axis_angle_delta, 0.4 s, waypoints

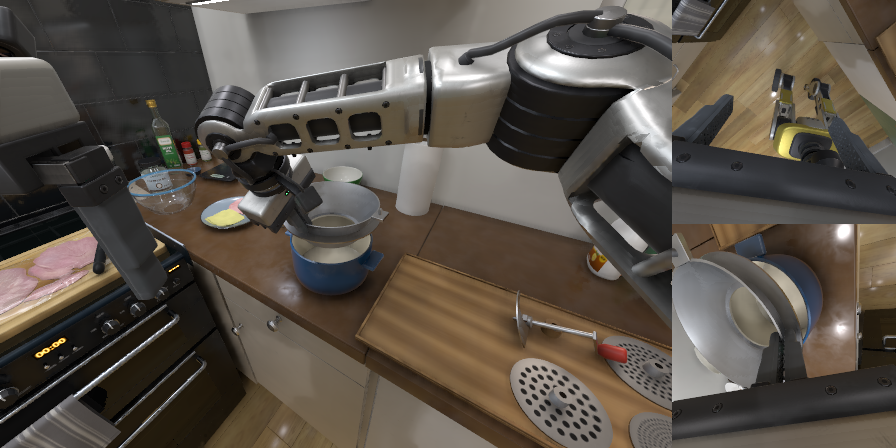R 491 38 1106, 38 -27 -89, -73 51 -46, 4. L 249 177 1232, 0 0 -100, 0 -100 0, 110. Base. Camera 129 -4 1354, 82 -4 -57, -4 -100 0

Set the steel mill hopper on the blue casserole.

right position: 0.0 0.0 -3.1; rotation: -0.35 -0.94 -0.01 1.9; gripper: 0.0
left position: 0.0 0.0 0.0
base: 0.0 0.0 0.0
